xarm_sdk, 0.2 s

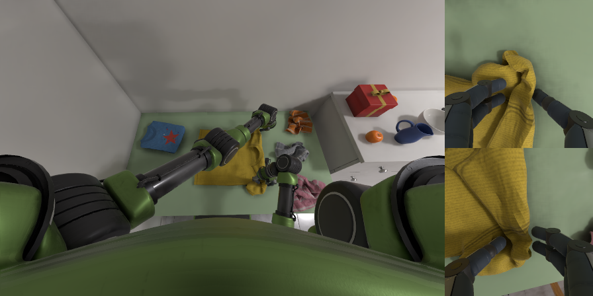R 274 -221 808, -10 -11 -99, -7 -99 12, 36, tips 0 -27 146, 12 26 147, -12 26 147. L 606 -218 809, 23 28 -93, 2 -96 -29, 36, tips 0 27 145, 12 -26 147, -12 -26 147. Base. Head 0 64. Camera 95 -2 1603, 43 0 -90, 0 -100 0
right.set_servo_cartesian([274.1, -221.2, 808.0, 173.4, 5.5, -4.5])
right.set_gripper_position(240)
right.move_thumb(0.0, -26.7, 145.7)
right.move_index(11.5, 25.9, 146.7)
right.move_middle(-11.5, 25.9, 147.0)
left.set_servo_cartesian([606.3, -217.8, 809.2, -162.9, -13.3, -2.9])
left.set_gripper_position(239)
left.move_thumb(0.0, 26.7, 145.3)
left.move_index(11.5, -25.7, 146.5)
left.move_middle(-11.5, -26.1, 146.6)
base.move(0.0, 0.0, 0.0)
head.move(0.1, 64.2)

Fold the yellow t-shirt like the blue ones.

right.set_servo_cartesian([274.5, -221.6, 811.6, 173.4, 5.5, -4.5])
right.set_gripper_position(238)
right.move_thumb(0.0, -27.5, 145.8)
right.move_index(11.5, 25.8, 147.0)
right.move_middle(-11.5, 26.1, 147.3)
left.set_servo_cartesian([605.9, -218.4, 813.1, -162.9, -13.3, -2.9])
left.set_gripper_position(236)
left.move_thumb(0.0, 26.4, 145.2)
left.move_index(11.5, -25.6, 146.6)
left.move_middle(-11.5, -25.7, 146.5)
base.move(0.0, -0.1, 0.0)
